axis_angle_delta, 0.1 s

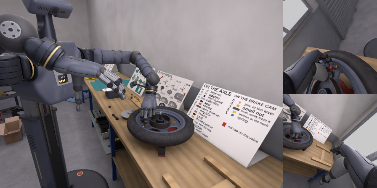R 469 -241 368, 21 15 -97, 79 55 26, 96, tips 15 -11 124, 21 103 125, 4 105 126, -13 105 122, -28 103 103. L 491 121 123, 0 1 -100, -9 100 1, 18, tips 15 -30 125, 23 -63 125, 6 -63 125, -10 -40 66, -22 -39 59. Base. Camera 694 -568 523, -29 89 -34, 95 32 2

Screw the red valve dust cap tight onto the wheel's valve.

right position: 0.0 0.0 -0.1; rotation: -0.71 0.71 -0.02 0.1; thumb: 0.0 0.0 0.0; index: 0.0 0.2 0.0; middle: 0.1 0.0 0.0; ring: 0.0 0.1 0.0; little: 0.0 0.0 0.0
left position: -0.1 0.0 -0.1; rotation: 0.00 0.00 1.00 16.5; gripper: 1.9; thumb: 0.0 0.0 -0.1; index: 0.0 0.0 0.0; middle: 0.0 -0.1 0.0; ring: 0.0 0.0 -0.1; little: 0.0 0.0 0.0
base: 0.0 0.0 0.0
